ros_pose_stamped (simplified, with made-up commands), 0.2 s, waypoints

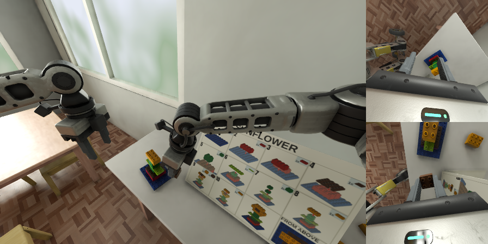R 389 66 890, 7 19 -98, 94 -35 0, 30. L 383 292 969, 1 0 -100, 100 -5 1, 55. Base. Camera 128 10 1257, 82 9 -57, 11 -99 0
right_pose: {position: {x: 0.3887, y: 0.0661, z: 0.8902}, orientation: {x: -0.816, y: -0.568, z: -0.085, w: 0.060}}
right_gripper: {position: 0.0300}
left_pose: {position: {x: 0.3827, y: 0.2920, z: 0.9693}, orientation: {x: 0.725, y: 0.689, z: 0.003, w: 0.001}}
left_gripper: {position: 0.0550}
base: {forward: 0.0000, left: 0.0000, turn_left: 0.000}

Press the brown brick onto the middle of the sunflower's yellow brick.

right_pose: {position: {x: 0.4133, y: 0.1009, z: 0.9022}, orientation: {x: -0.861, y: -0.498, z: -0.090, w: 0.051}}
right_gripper: {position: 0.0010}
left_pose: {position: {x: 0.3826, y: 0.2920, z: 0.9692}, orientation: {x: 0.725, y: 0.689, z: 0.003, w: 0.001}}
